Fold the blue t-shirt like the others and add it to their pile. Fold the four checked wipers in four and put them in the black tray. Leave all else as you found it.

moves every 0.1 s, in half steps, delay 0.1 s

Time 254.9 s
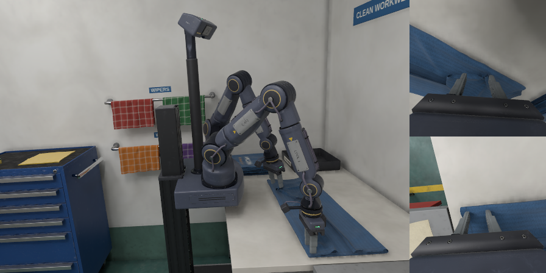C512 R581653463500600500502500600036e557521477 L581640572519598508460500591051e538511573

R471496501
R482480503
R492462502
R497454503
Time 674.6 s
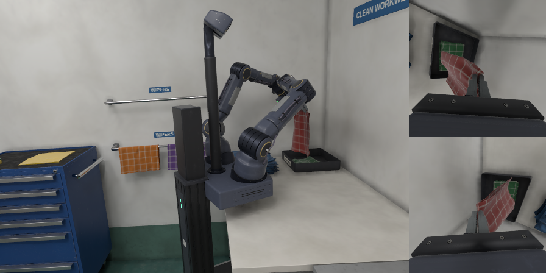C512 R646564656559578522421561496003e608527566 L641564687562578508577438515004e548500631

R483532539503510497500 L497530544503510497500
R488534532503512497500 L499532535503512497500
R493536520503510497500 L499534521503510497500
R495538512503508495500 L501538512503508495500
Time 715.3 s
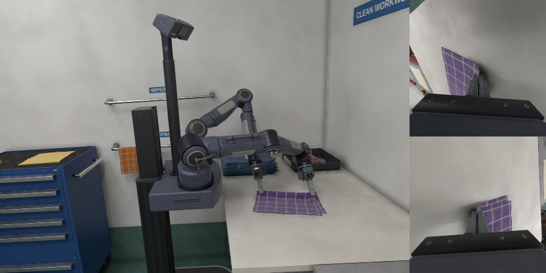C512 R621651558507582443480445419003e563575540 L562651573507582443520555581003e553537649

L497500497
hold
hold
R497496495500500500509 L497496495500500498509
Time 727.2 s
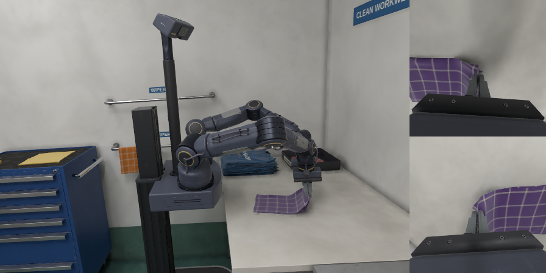C512 R604635531512599506404510525003e548545473 L611635561508599489597490477004e562547629

R473434507498500490500 L475436506497500488500
R479434507498500490500 L479434507498500490500
R482432509497502488500e473456501 L481432507498498490500
R484432508497502488500e473460501 L481432507497498488500
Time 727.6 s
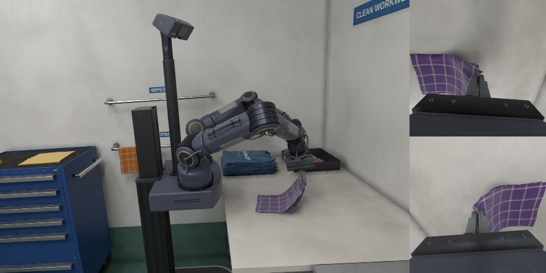C512 R599621533520598504405519525003e541534473 L606621563517598487596481478004e557536634

R486430508497502488500e472458503 L484432508497500488500
R486430510497500488500e471458507 L486430510497500488500
R488430511497500488500e471460507 L486430510497498488500
R490432511497502488500 L488430511497498488500
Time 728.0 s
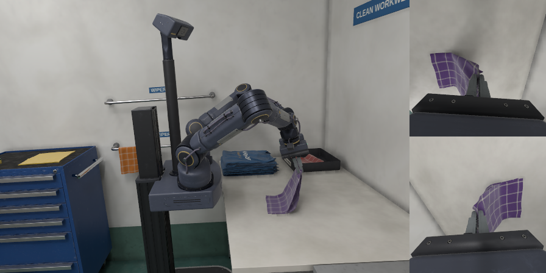C512 R596606535529596502407527526003e535524473 L603606564525596485594472479004e550526638

R493434512497502488500 L493434514497500488500
R499436519497500488500 L501436520497500488500
R507436527497500488500 L506436525497498488500
R513438534497502488500 L511438534499498488500
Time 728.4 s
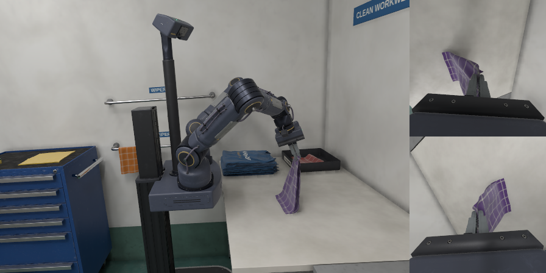C512 R595592538537593499410536526003e530517477 L603592568533593483591464480004e542518643

R517438541499502488500e509490527 L515440542499500488500e469484531
R518444547499500488500e516496531 L518444547499500488500
R521450550499500488500e522496536 L523450550499498488500
R521458548499502488500e524498537 L521458550499498488500
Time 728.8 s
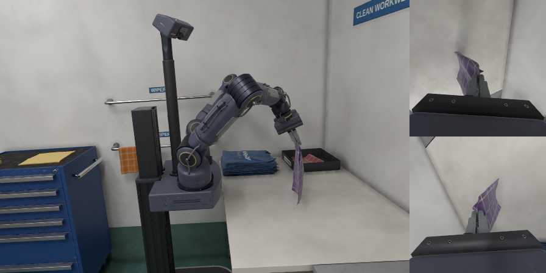C512 R599580547544590498414543526003e533515484 L606580577541590483588456481004e535515649

R521466548499502490500 L521464548498500490500
R521470550500500492500 L521470550498500492500
R524470552500500492500 L524472552500498492500
R526472553500500492500 L524470554500498492500
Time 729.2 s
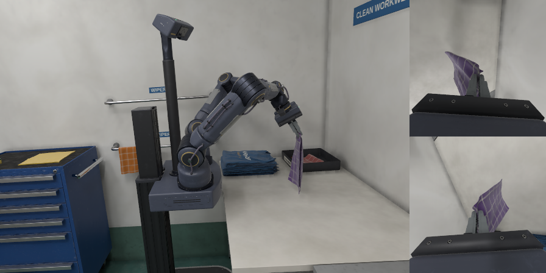C512 R604573558550587498417549527003e538516492 L612573588547586482585450482004e529513655

R526474553498500492500 L526472553500500492500
R529476557498500492500 L529474557500500492500
R530476558500500492500 L530478558500498492500
R531478558500500492500e527516555 L530480558500498492500
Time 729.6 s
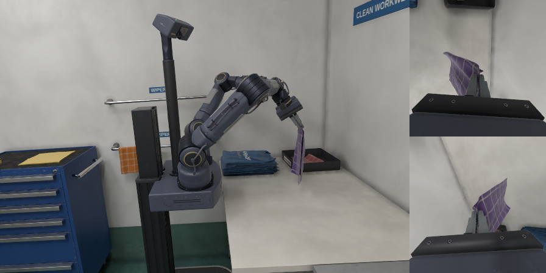C512 R611568570554584497419553526003e543517504 L618568600552584483582445483004e526513659

R531480558499500490500e528520559 L531480558500500492500
R534484561500502492500 L534482561500500492500
R535486563500502492500 L535488563500498492500e504520524
R537490565500500492500 L535490565500498492500
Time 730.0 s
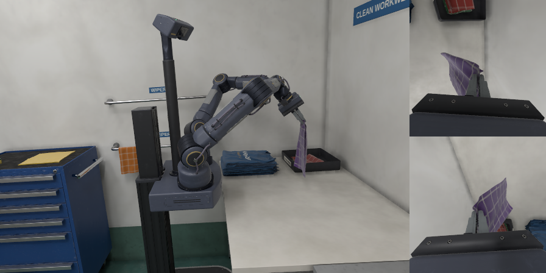C512 R618564583558581496423557527003e548521518 L625564613556581483579441483004e524516664

R536492561500500492500 L534492561500500494500
R522496536500500494500 L522496538501500496500
hold
L497496497
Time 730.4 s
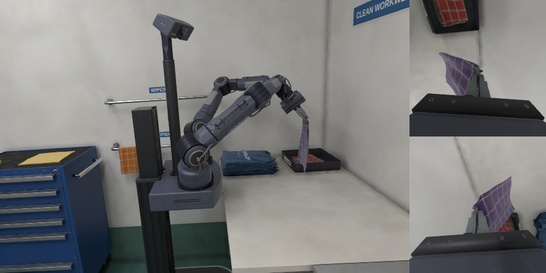C512 R625563594561579495425560527003e550524528 L631563624559579483577439484004e525518667

hold
R498498499
hold
R498498499
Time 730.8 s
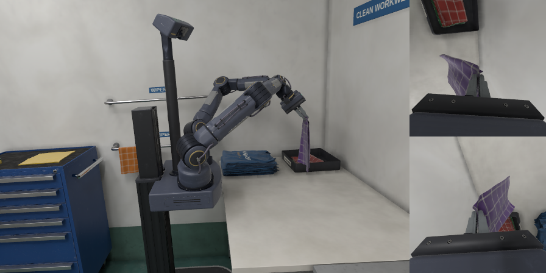C512 R625563593562578496425561527003e550524528 L631563624559579483577438484004e525518667

L499498494
hold
hold
hold
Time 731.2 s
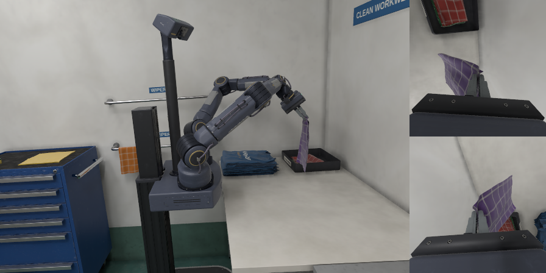C512 R625563594562578496425561527003e550524528 L631563623559579483577438484004e525518666

hold
hold
hold
B502500502
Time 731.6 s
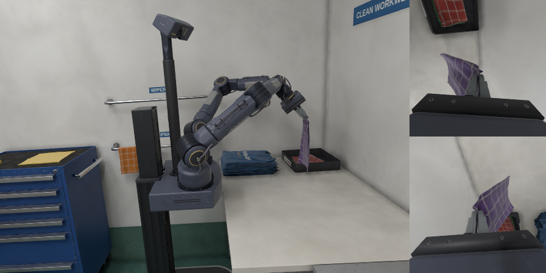C512 R625563594562578496425561527003e550524528 L631563623559579483577438484004e525518666

B509499512
B519497527
L502500500498500500500 B530496542
B540495555
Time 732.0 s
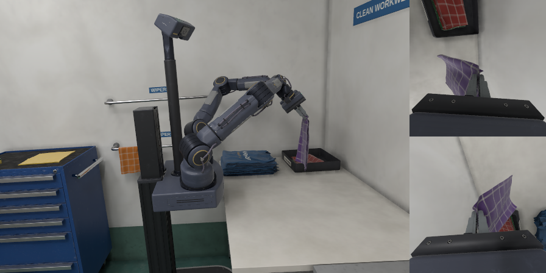C512 R627563599562578498424561524003e555524530 L633563629560579486577438487004e526518668

B546495564
L498498499 B551495571
B550495569
B550495569
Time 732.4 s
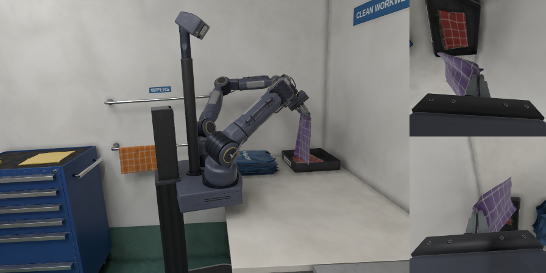C512 R640563630561578511421561508003e586524550 L639563660562579498579438503004e525519678

B545495563
B537496552
B527497538
B517498524
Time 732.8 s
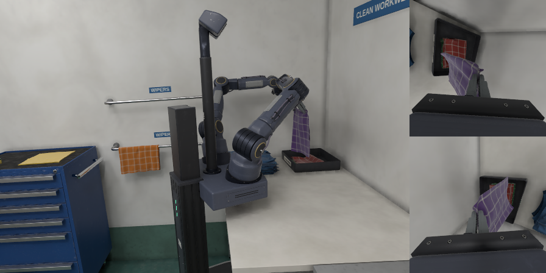C512 R644563657558578521421561494003e604524568 L638563687561579508577438517004e523518684

hold
hold
hold
hold
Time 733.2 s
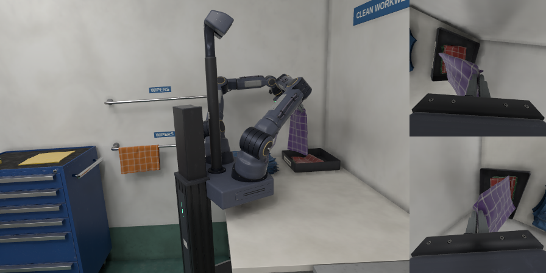C512 R644563661558578523421561492003e605524570 L637563691561578510576438519004e523518684

hold
hold
hold
hold
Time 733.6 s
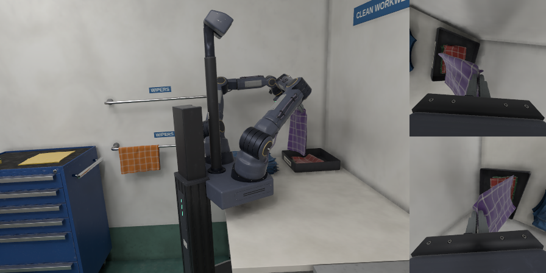C512 R644563662558578523421561492003e605524570 L638563691561579510576438519004e523518684

hold
hold
hold
hold
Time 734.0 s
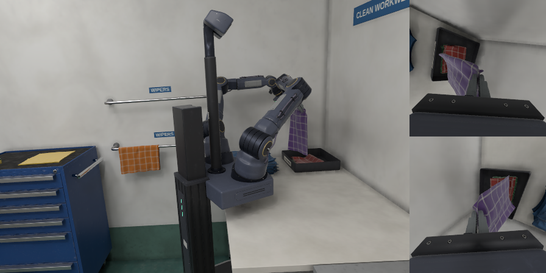C512 R644563661558578523421561492003e605524570 L637563691561579510576438519004e523518684

hold
hold
hold
hold
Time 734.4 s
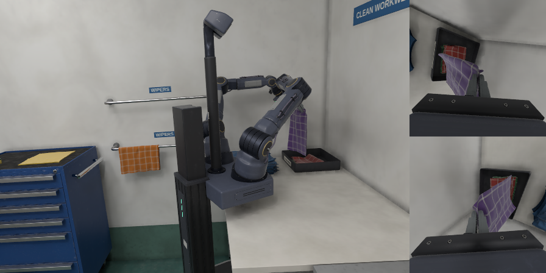C512 R644563661558578523421561492003e605524570 L637563691561579510576438519004e523518684

hold
hold
hold
hold
hold
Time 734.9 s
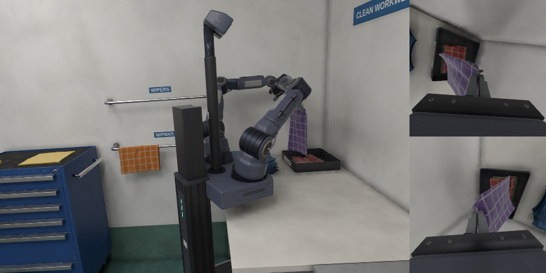C512 R644563661558578523421561492003e605524570 L637563691561579510576438519004e523518684

L499498496e504486484
Le505472472
R499498496 Le506468467
Le507472469
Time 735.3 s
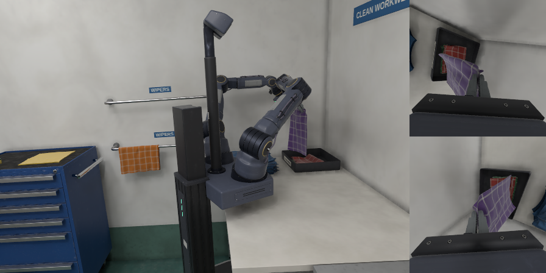C512 R644563661558578523421561492003e605524570 L638563691561579510576438519004e523514680

Le507476471
Le509478471
Le509480471
Le510482473
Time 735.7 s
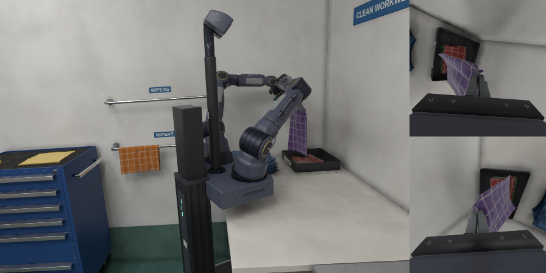C512 R644563661558578523421561492003e605524570 L638563691561579510576438519004e524509675

hold
hold
hold
hold
hold
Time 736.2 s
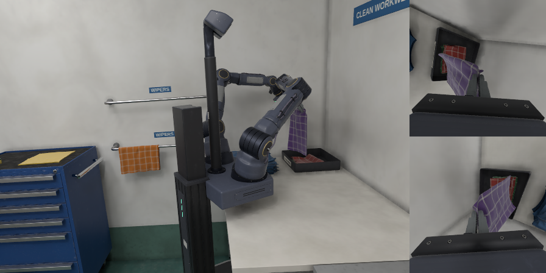C512 R644563661558578523421561492003e605524570 L637563691561579510576438519004e525507671

R493510512506508499500 L506510515506508499500
R488524526512518497500 L512524532512516497500
R487532528514522497500 L513532536512520497500
R491532521514520497500 L511532526512520497500
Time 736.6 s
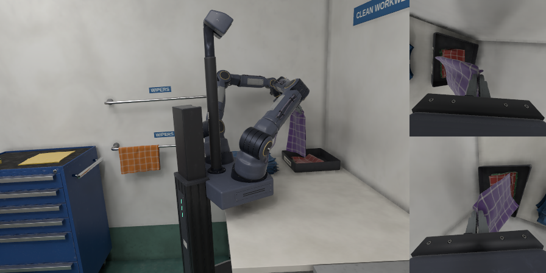C512 R643567665561576522421562502003e604526573 L639567696562578509577437509004e526509674

R495536512509516496500 L510534514509516496500
R500540506505512495500 L510540506507512496500
R502544501503508495500 L509544502505508495500
R506544499501506496500 L510544499502506493500
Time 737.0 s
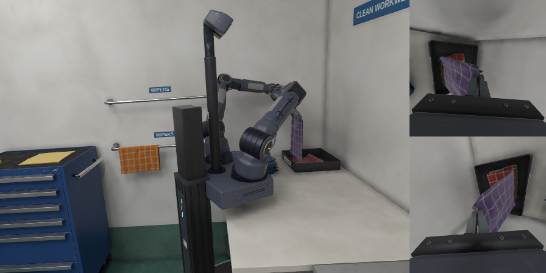C512 R642577669566573519425564515003e602529579 L642577699566575506576435497004e528515680

R510542498501504496500e509524510 L514540498500504494500
R514538498500504494500e509524510 L520536497500502494500
R524532496500502494500e510522508 L528532497500500494500
R532530496500502494500 L534530497500500494500
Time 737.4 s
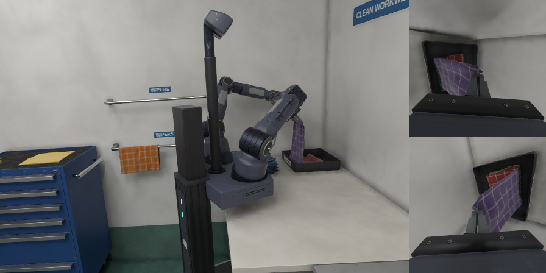C512 R646585669569570517428567517003e604534580 L646585700569572505573431495004e532520683

R540528496500502494500 L538530496500500494500
R545528497500502494500 L540526496500500494500
R545528497500500494500 L540528496500500494500
R542528495500500494500 L541528498500500492500
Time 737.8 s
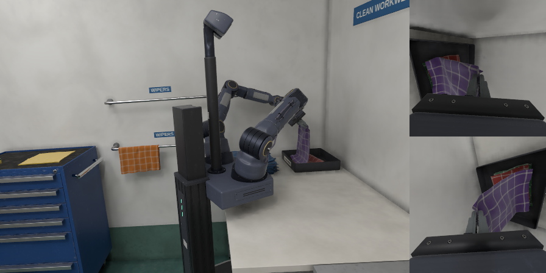C512 R655592669572567516431570517003e606538582 L655592700572570505570429495004e539526684

R538528496500500494500 L536528497500500492500
R536528497500500494500 L534528497500500494500
R534528497500500494500 L534528497500500494500
R536528497500502494500 L534528497500500494500
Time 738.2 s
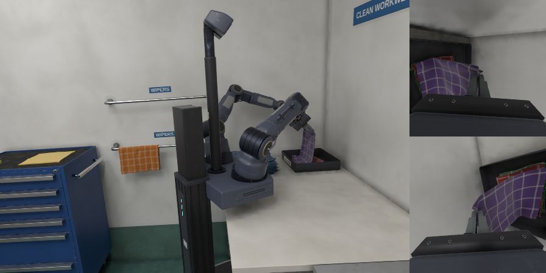C512 R664598669575564517434573518003e608543583 L663599700575566504566425495004e546534685

R536530497500502494500 L534528497502498493500
R534530497500500494500 L534530495502498493500
R534530495500500494500 L532532496500498492500
R530532496500500494500e510540506 L530532496500500492500
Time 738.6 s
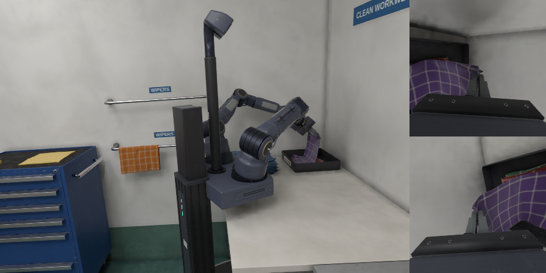C512 R672605669578561516437575518003e609549585 L671606699578563506563422496004e552541685

R528532497500500494500e508538506 L528532497500500494500
R530536496501500496500 L528534497501500496500
R528536495501500496500 L526534495501498496500
R524534496501500496500 L522536496501498496500
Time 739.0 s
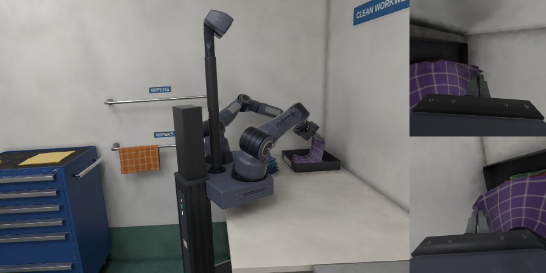C512 R678614668580559516439577518003e610557587 L677614699580560506560420496004e558549685

R514520497501500496500 L512522497
hold
hold
hold
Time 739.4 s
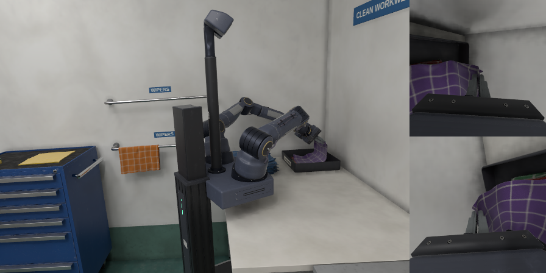C512 R680616668581557516441579518003e610559587 L679617699581559506559420496004e559552684

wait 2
R499498496
hold
R501496496
hold
R499498496
hold
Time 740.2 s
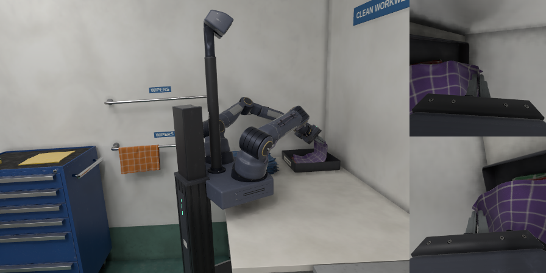C512 R680616668581557516441578518003e610559587 L679617699580559506559420496004e559552684

hold
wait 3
R487512499499498502500 L490512501499500502500
R478528504500496506500 L480526503497500505500
R472534503498496509500 L474530503498498507500
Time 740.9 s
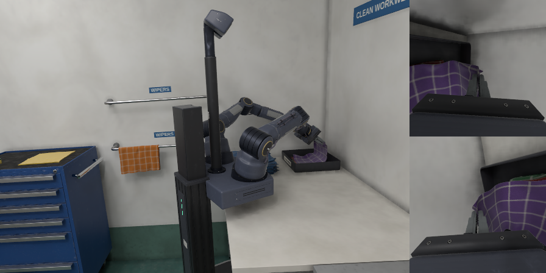C512 R679618669579558516439578517003e610559587 L678619700579560506561421496004e559553685

R469530502498498509500 L473526501498498507500
R467528498498498509500 L468524498498500509500
R465524499499496511500 L467524498501500510500
R462522497499496513500 L462522497501500512500
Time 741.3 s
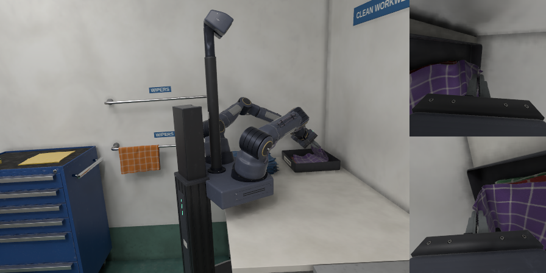C512 R671626669574565518433573514003e610560587 L671626701575566506566425498004e557552686

R462520495501498512500 L462520495499500513500
R459520494501498512500e508504492 L458520496499498513500
R462520495499498513500 L460520496499498513500
R462522495499496513500 L462522495500500515500
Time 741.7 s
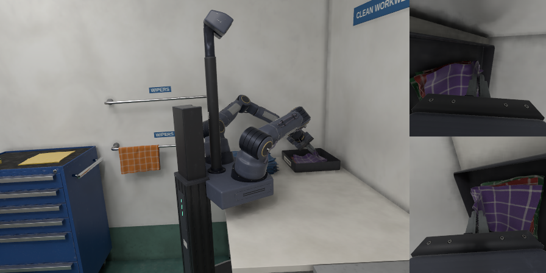C512 R663631669568571519427567513003e611560586 L662631700569572506573431499004e555548686

R462524497499496513500 L464524497500500515500
R462526497501496512500 L464526497501500512500
R464526495501498512500 L464526495501500512500
R466526494499498513500 L464526497500498515500
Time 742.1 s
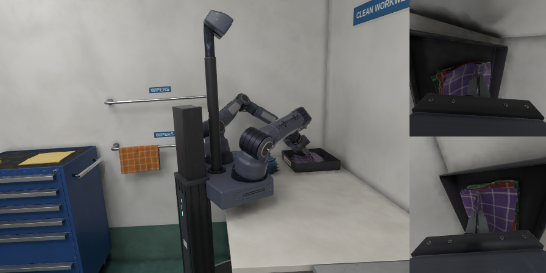C512 R656636669562576520421561511003e612560585 L656636700562578506578437499004e554547686

R466528496499498513500 L466526496499498513500
R468530496499498513500 L468528496501500512500
R470528497501496510500 L470528497501500510500
R481518497500498508500 L483518496500500508500
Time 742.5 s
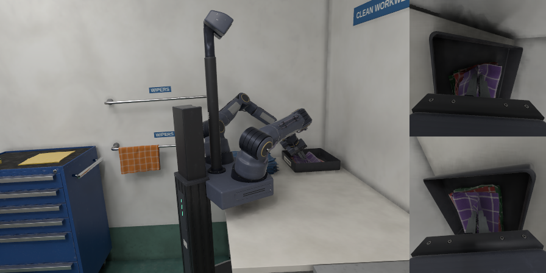C512 R649643669554582521416553509003e613562585 L648643700554584506584446500004e554546686

L493506498
R500498498500500500500
hold
hold
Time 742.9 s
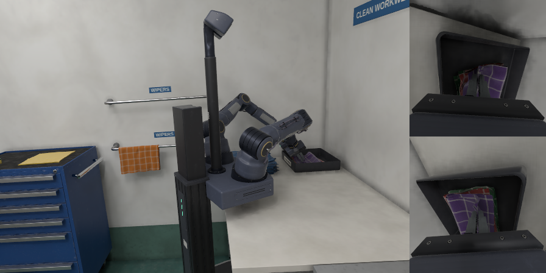C512 R648644669553583521415552509003e613563585 L647644700553585506585447500004e555546686

R503496497500500500510 L503494497500500498510
R507492496500500500521 L507492496500500498520
R509492496 L508492498
R509492496502500500533e507508494 L508492498500500502532
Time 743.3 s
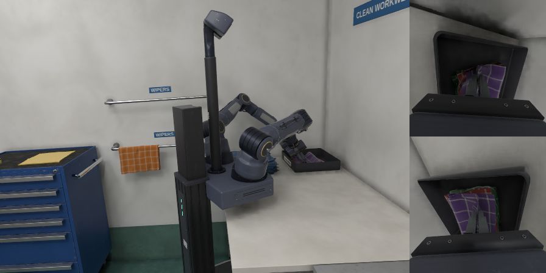C512 R649643668553582521415552509003e613563585 L648643700553584506584446500009e555546686

R509492496 L510492498
R507492496 L509492496
R505494497
R500492498 L500492498
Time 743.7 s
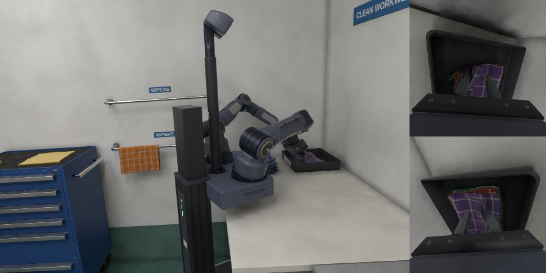C512 R651642668553582521415552509036e614563583 L650642699553585506585447500036e556547685

R493474496 L493472498
R484452496 L487450497
R481442490 L483440496
R482442488 L480442495
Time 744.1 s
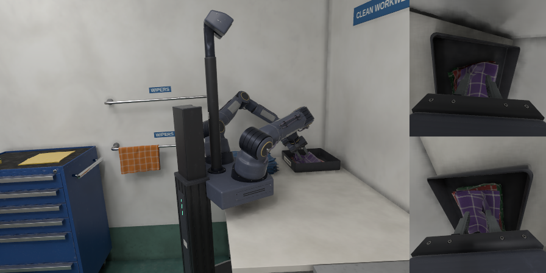C512 R649634668553582521415552509036e614557582 L648633699553585506585447500036e552540685

R484448487497498503500 L482448492498498500500
R485450483495496503500e505474480 L481448490497496503500
R484450477495494505500 L478450487497494503500
R486452471495492505500 L476452479495494503500
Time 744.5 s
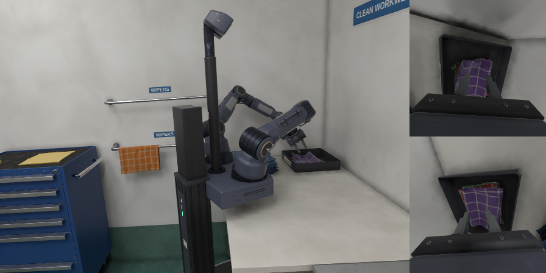C512 R645623664550584521414550506036e615550577 L644623698552585506585448503036e547532683

R484452463495492505500 L475454474495494505500
R485456458495494503500 L474454472495494505500
R486458452495494503500 L475458467495494505500
R486462454495494505500 L475464467495494503500
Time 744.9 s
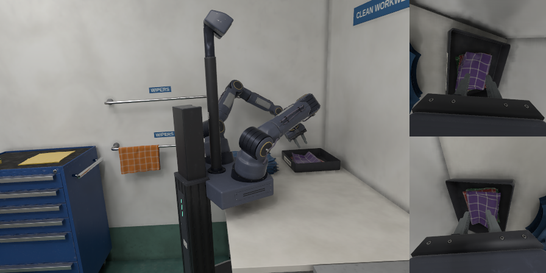C512 R642614656547586520412548499036e616541569 L639613692548587505587451509036e543523679

R492474467 L483476475497496503500
R497492486499498502500 L493490489
hold
hold
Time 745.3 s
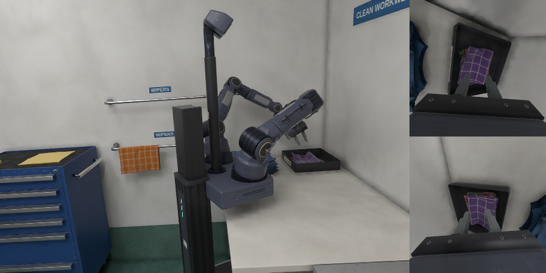C512 R642611652544587520411546496036e617538565 L637610690547588504587453511036e541520678

hold
hold
R493488465499496496503e508490473 L481488474500494498503
R487480433497490495504 L465480451501490496504
R485474417496488493500 L457474439503488495500
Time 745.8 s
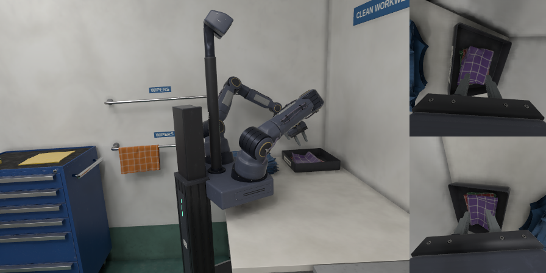C512 R641609648545587520412547494036e618535559 L634609687548588505587452514037e539515674

R485476417496488493505 L457476439503488497500
R486478421494490493500 L460478442501488498500
R486478421495490495500e493466432 L460478442501488496500
R484478423495488495500e490468428 L458478443501488496500
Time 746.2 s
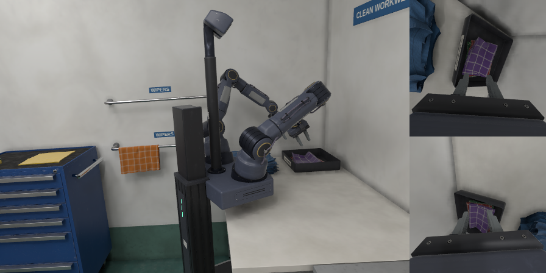C512 R638605632548585521415551486041e617528547 L627605675550586511584449520040e535507665

R484478422495488495500e482466428 L458476441501488498503
R484478422494488493500e474464430 L458476441503488497500e477464434
R484478422496490493503e469464427 L456476441503488495504e475466434
R483478420496490493500 L458478441501488496500e471472443
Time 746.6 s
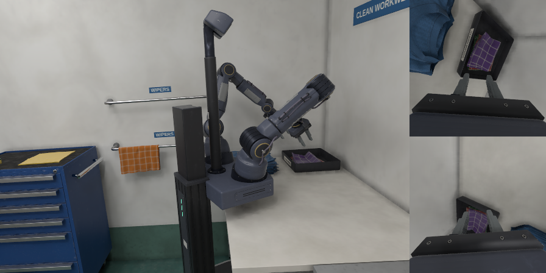C512 R635600614550583523420555476041e612518528 L617600662551584517580446527040e528496648

R484478422495488495504 L456478443501488498505
R484478423495488495500 L458478443501488498500
R485478427495490495500 L461480446501488496500
R488486454497494497500 L473488468501492498500
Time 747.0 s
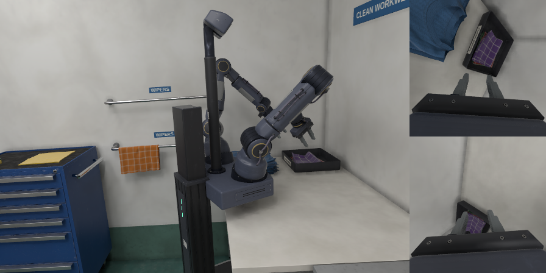C512 R632596599552582524424557468045e603511516 L610595651552583522576444532045e522493641

L489496490
hold
R500500502
hold
